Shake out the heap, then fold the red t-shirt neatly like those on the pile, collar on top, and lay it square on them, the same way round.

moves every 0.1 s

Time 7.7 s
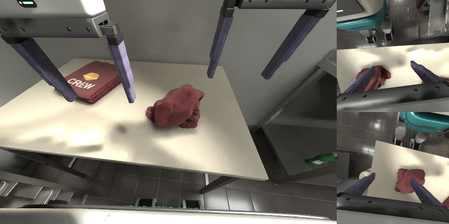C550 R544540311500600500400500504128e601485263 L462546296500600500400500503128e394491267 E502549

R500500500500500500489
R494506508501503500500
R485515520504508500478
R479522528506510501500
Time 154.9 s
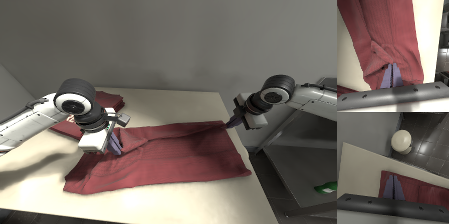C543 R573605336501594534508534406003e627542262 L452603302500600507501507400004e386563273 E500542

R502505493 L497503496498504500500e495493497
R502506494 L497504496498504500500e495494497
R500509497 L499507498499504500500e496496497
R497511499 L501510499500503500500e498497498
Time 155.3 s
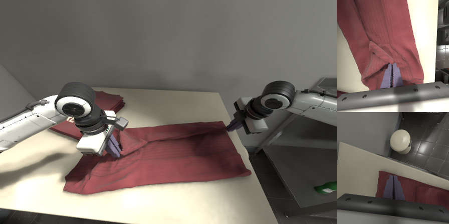C543 R573608334501594534508534406003e628543260 L451606301500600505495505400004e384561272 E500542

R495512500 L502511499500502500500e499498499
R495512500 L502510499500502500500e500498500
R497508500 L501506499
hold
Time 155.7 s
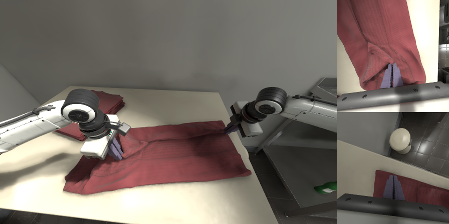C543 R572612334501594534508534406003e627545261 L452609301500600505493505400004e384560271 E500542

hold
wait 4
R500501501500500501523 L500502500500500500522
R500502499 L500504499
R501501491 L501503494
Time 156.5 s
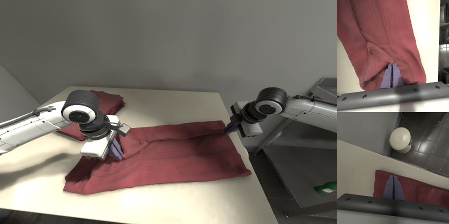C543 R572612334500594534508534406008e628545261 L452610301500600505493505400004e384560271 E500542

R500500483 L502501488
R500500479 L502500485
R500498480 L501497487499500500505
R497484484495501500500 L496484497498501500500e497485502
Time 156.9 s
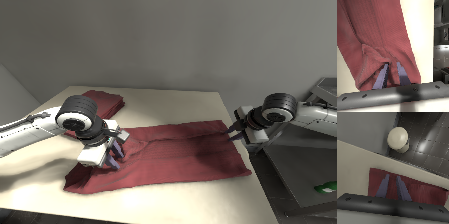C543 R572612326500594534508534406026e630545256 L452610295500600505493505400029e383560270 E500542

R493470489491502500500 L489469508497501500505e494471503
R490463491489503501500 L486463513496501500500e493465502
R488464490488503501500 L485465514497501500500e494464500
R477474492489503500500 L480476521e494476496
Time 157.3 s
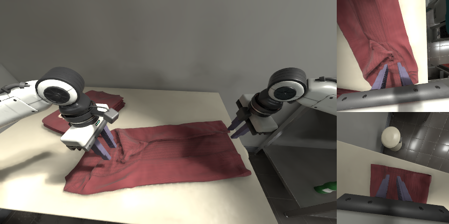C543 R569600322500598522505522403026e627540262 L448597299500600501492501400034e380547271 E500542

R464485494491502500500 L474489530499500500500e496491495
R458490495492501500500 L471497534e496498495
R458492494493502500500 L471498534e499498498
R459491494493502500500 L472497534e500499500
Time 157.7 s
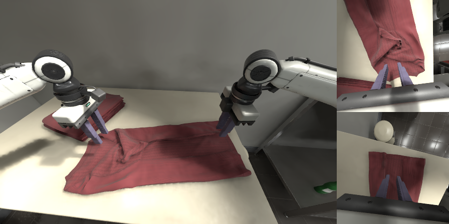C543 R553593319500600508502508400026e615537277 L437592312500600499491499400034e378544269 E500542

R462491495493501500500 L474496532e501497502
R476496497495501501500 L483498520
R492498499
hold
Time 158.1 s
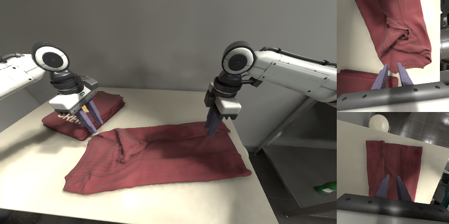C543 R540589317500600500500500400026e607535284 L428590322500600499491499400034e379543269 E500542

hold
hold
L500501500
hold
L500501500
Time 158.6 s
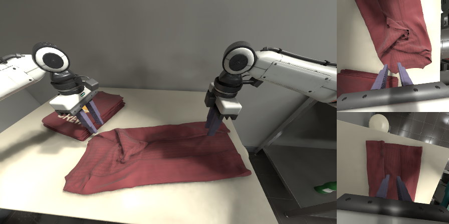C543 R540589317500600500500500400026e607535284 L428591322500600500491500400034e379543269 E500542

hold
hold
hold
L498517502500504500500
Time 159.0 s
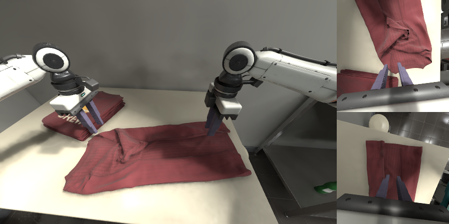C543 R540589317500600500500500400026e607535284 L428591322500600500491500400034e379543269 E500542

L495534505500507500500
L494541507500508500500
L495538507500507500500
L497529504501504500500
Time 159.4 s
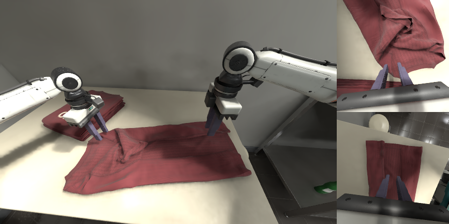C543 R540589317500600500500500400026e607535284 L426608325500600499480499402034e378549268 E500542

L499521501
L499517500
L500515501500500500493
L500509502
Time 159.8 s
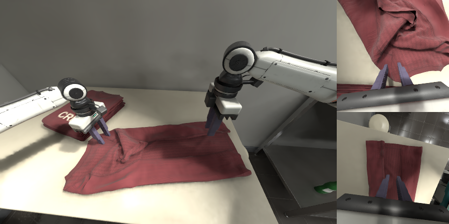C543 R540589317500600500500500400026e607535284 L425615325500600500479500402034e378552267 E500542

L501503502500500500486
L501502503
L501502503500500500490
L501502503500500500492
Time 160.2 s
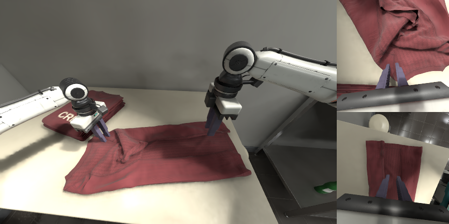C543 R540589317500600500500500400026e607535284 L426615327500600501479501402012e379552268 E500542

hold
L500502501499500500500
L500502501499500500494
L500502501500500500494
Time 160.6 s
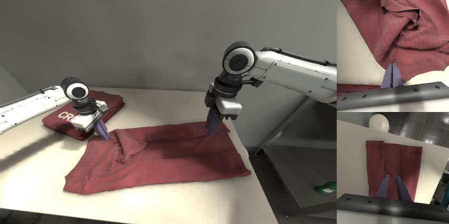C543 R540589317500600500500500400026e607535284 L426615328500600500479500402003e379552269 E500542

hold
L500502499499500500495
hold
hold
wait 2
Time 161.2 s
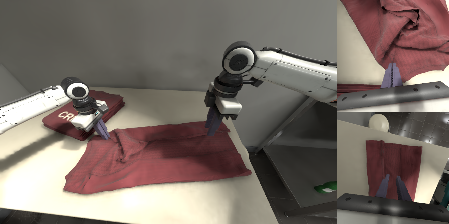C543 R540589317500600500500500400026e607535284 L426615328500600500479500402002e379552269 E500542

L496494503
L492486506
L491481508
L491482508500499500500
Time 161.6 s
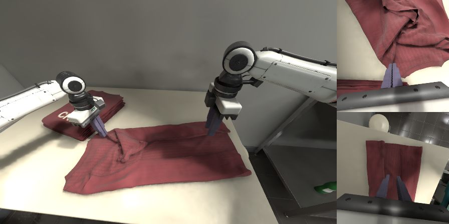C543 R540589317500600500500500400026e607535284 L423610330500600500479500402002e379550269 E500542

L491489511500496501500e502492504
L492496513500493501500
L493500515501492500500
L493502514501493500500
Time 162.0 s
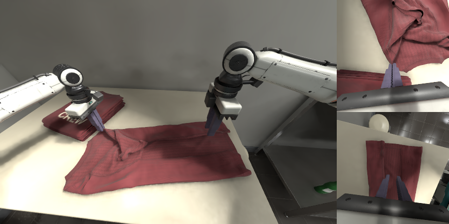C543 R540589317500600500500500400026e607535284 L420608335500600500487500401002e381549271 E500542

L495505507500494500500
L497510501500496500500
L498513498501497500500
L499512498501497500500
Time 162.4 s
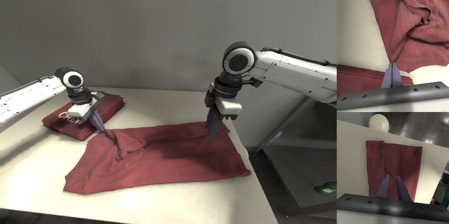C543 R540590317500600500500500400026e607535284 L418611337500600500494500400002e381550271 E500542

L500507498500498500500
L500502499499499500500
hold
hold
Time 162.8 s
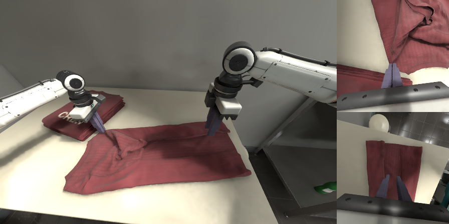C543 R540590317500600500500500400026e607535284 L418613336500600500496500400002e381551271 E500542

hold
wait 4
L500500496
L500500493500500500518
L500501494
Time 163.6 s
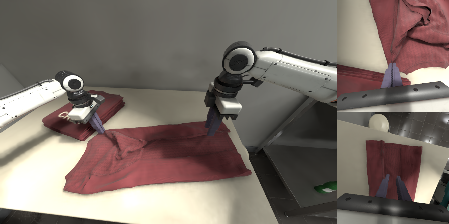C543 R540589317500600500500500400026e607535284 L418613334500600500496500400002e380551270 E500542

hold
L501500500
hold
hold
L500500499
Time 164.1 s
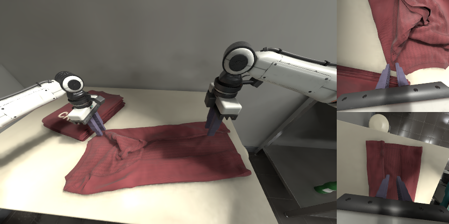C543 R540590317500600500500500400026e607535284 L418613334500600500496500400020e380551270 E500542

L501498492
L502495484500500500503
R500500500 L505484486
L508474492500500500506
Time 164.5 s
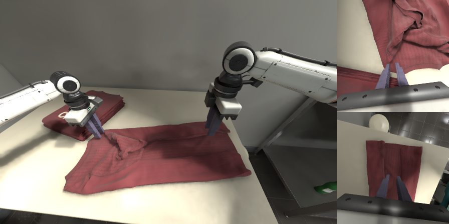C543 R540589317500600500500500400026e607535284 L419610329500600500496500400023e378550267 E500542

L510468495
L512470493
L521479488
L530490483500501500505e505495507
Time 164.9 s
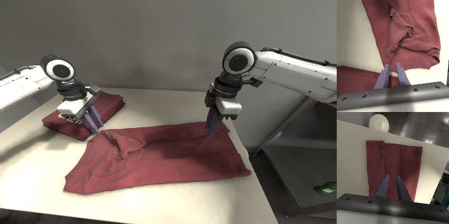C543 R540590317500600500500500400026e607535284 L426598326500600500496500400026e379547269 E500542

L535494481500502500500e507497509
L536495480499502500500e510498512
L536495480499502500500
L535494480500502499505
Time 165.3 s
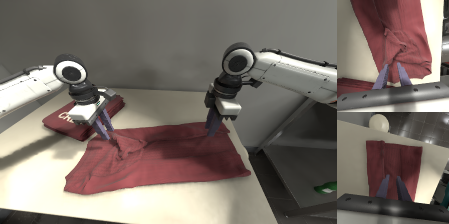C543 R540590317500600500500500400026e607535284 L441596317499600500493500400031e383546274 E500542

L535494480500502499500e513492514
L533495482e513488514
L520497489e509493509
L507499496
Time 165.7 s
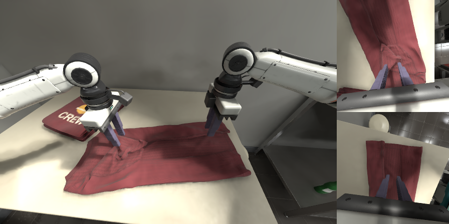C543 R540590317500600500500500400026e607535284 L454593310499600501492501400036e387542279 E500542

hold
hold
L501501501500508500500
L502502501500516500500
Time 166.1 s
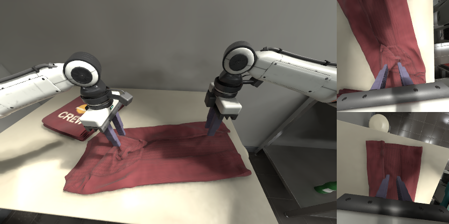C543 R540589317500600500500500400026e607535284 L454593310500600500487500401036e388542279 E500542

L502502500500519500500
L502502500500519500500
L502503500500518500500
L502503500499518500500
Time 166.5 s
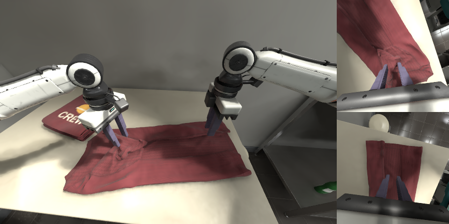C543 R540589317500600500500500400026e607535284 L455594310500600500460500409036e388543280 E500542

L502502500499518500500
L502502500500518500500
L502502501501518500500
L503502501500518500500
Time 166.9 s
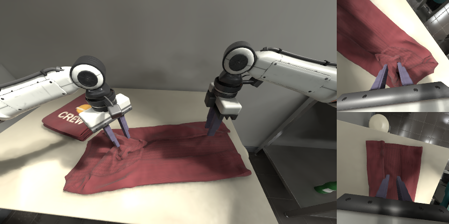C543 R540589317500600500500500400026e607535284 L456595310500600500436500423036e389544280 E500542

L503502501500518500500
L502502500500518500500
L502502500500519500500
L502502500500519500500e501499501
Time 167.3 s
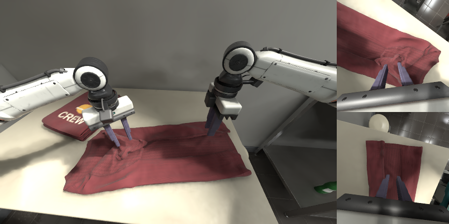C543 R540589317500600500500500400026e607535284 L457596310500600500417500445036e390545281 E500542

L502503500500518500500
L502502500500518500500
L502502500500518500500
L502502501500518500500
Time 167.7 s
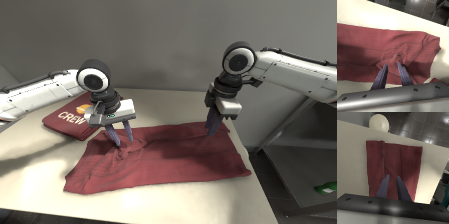C543 R540590317500600500500500400026e607535284 L458597310500600500405500470036e390545281 E500542

L502502501500518500500
L502502500500518500500
L502503500500518500500
L502503500500518500500
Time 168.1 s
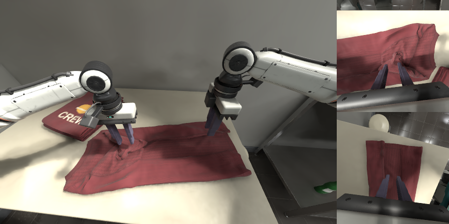C543 R540590317500600500500500400026e607535284 L459598310500600500400500494036e391546282 E500542

L502502501500518500500
L502502501500518500500e501498501
L502502500500518500500
L503502500500518500500
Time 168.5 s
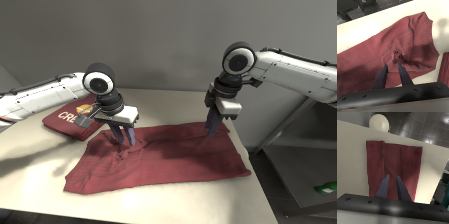C543 R540590317500600500500500400026e607535284 L460599311500600500403500525036e392546282 E500542

L503502500500518500500
L502502500500518500497
L502502500500518500497
L502504500500517500500
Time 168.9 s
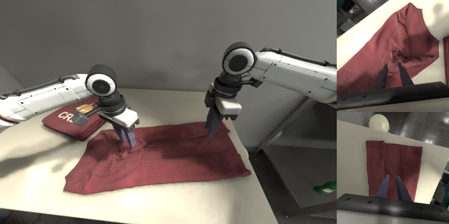C543 R540590317500600500500500400026e607535284 L461600311500600500414500551036e393546283 E500542

L501512500500511500497
L500521500
L500525500
L500524500
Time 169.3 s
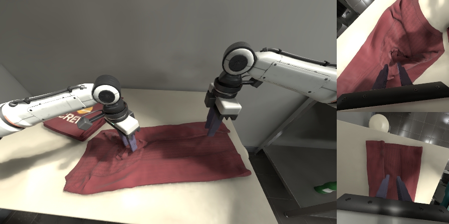C543 R540590317500600500500500400026e607535284 L461608311500600500419500559033e393550282 E500542

L500515500
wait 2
L500500500500500500490
L500500500500500500490
L500500500500500500490
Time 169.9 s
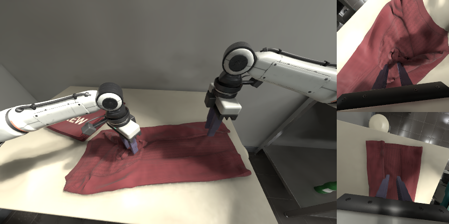C543 R540590317500600500500500400026e607535284 L461612311500600500419500559033e393552282 E500542

hold
hold
L500500500500500500490
L500500500500500500490
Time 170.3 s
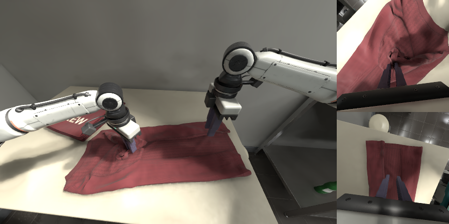C543 R540590317500600500500500400026e607535284 L461612311500600500419500559013e393552282 E500542

L500500500500500500493
L500500500500500500493
L500500500500500500493
hold
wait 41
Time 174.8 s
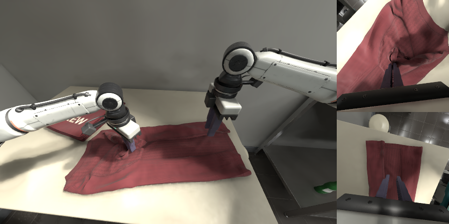C543 R540590317500600500500500400026e607535284 L461612311500600500419500559003e393552282 E500542

L501493497
L503487494
L504484493
L504486493e500491502
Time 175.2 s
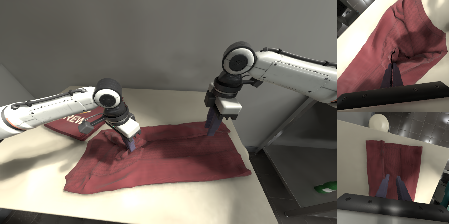C543 R540590317500600500500500400026e607535284 L462607309500600500419500559003e393550283 E500542

L504492491500503500500
L504499490500506500500
L505502489500507500500
L505503489499506500500
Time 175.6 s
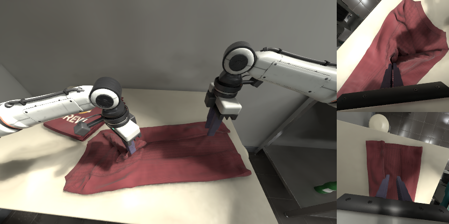C543 R540589317500600500500500400026e607535284 L464606304500600500424500565003e393549283 E500542

L504507492499506500500
L502510495500505500500
L501512496500504500500
L501511497500504500500
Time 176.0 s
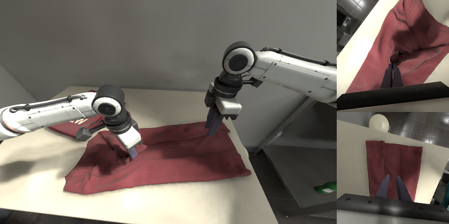C543 R540589317500600500500500400026e607535284 L466609302500600500429500570003e393551283 E500542

L501507498
hold
hold
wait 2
L500502501500500500522
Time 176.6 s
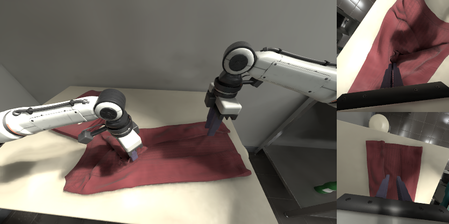C543 R540590317500600500500500400026e607535284 L466611301500600500430500572003e393551283 E500542

L500504500
L504503496
L508501492
L510500490
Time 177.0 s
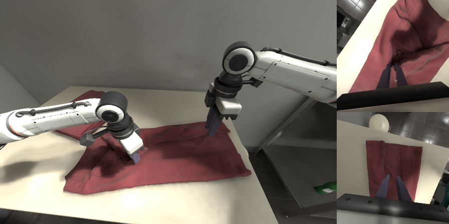C543 R540590317500600500500500400026e607535284 L467612300500600500430500572026e395552284 E500542

L510501490
L509501490
L510498490500500500503
L513486492500495500500
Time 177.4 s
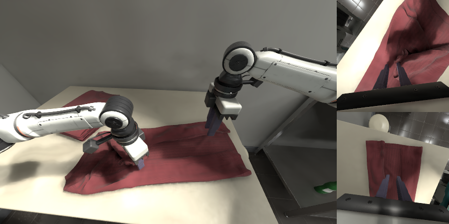C543 R540589317500600500500500400026e607535284 L471612296500600500430500572029e398553286 E500542

L515473495500490499500
L516467496500488500500
L517467496499488500505e518473513
Re501496499 L517468497499488500500e514462511
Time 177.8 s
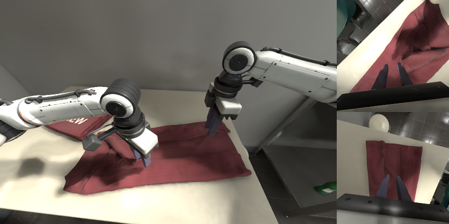C543 R540589317500600500500500400026e607535284 L479599293500600500419500559033e405545291 E500542

L515470497500489500500e512466507
L509481498500493500500e510481504
L503494499
hold
